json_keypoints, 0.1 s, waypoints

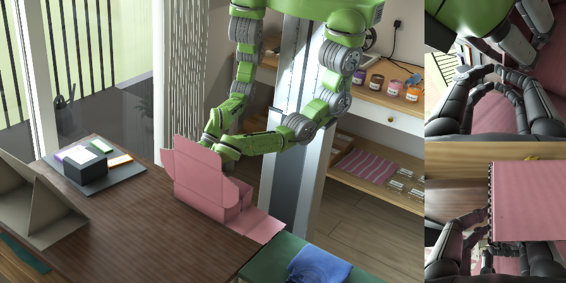R 500 -114 919, 67 0 -74, 1 100 0, 7, tips 18 -12 144, 18 11 144, -18 9 144, -18 -11 144. L 530 -119 973, 6 -74 -67, 7 67 -74, 0, tips 18 4 144, 18 -7 146, -18 -7 146, -18 5 145. Base. Camera 1646 827 1968, -69 -51 -51, -62 79 5
{"right": {"points": [419.9, -113.6, 1008.1, 500.0, -127.1, 918.8, 500.1, -100.5, 918.9], "thumb": [18.4, -11.7, 144.4], "index": [18.4, 10.9, 144.5], "middle": [-18.4, 9.4, 143.6], "ring": [-18.4, -11.5, 144.3]}, "left": {"points": [522.9, -30.0, 1052.4, 530.9, -112.6, 965.1, 529.5, -125.9, 979.9], "thumb": [18.4, 4.2, 144.1], "index": [18.4, -7.4, 146.4], "middle": [-18.4, -7.1, 146.1], "ring": [-18.4, 5.1, 145.3]}, "base": [0.0, 0.0, 0.000]}

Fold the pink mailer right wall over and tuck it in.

{"right": {"points": [421.4, -113.4, 1008.8, 500.4, -123.7, 918.5, 500.6, -103.7, 918.6], "thumb": [18.4, -9.5, 143.4], "index": [17.4, 9.4, 144.3], "middle": [-19.4, 0.3, 138.9], "ring": [-19.4, -6.5, 143.0]}, "left": {"points": [522.0, -27.2, 1036.3, 529.7, -109.3, 948.5, 528.4, -122.8, 963.3], "thumb": [18.4, -19.8, 128.8], "index": [18.4, 32.8, 116.9], "middle": [-18.4, 31.3, 117.5], "ring": [-18.4, -31.2, 118.0]}, "base": [0.0, -0.1, 0.000]}
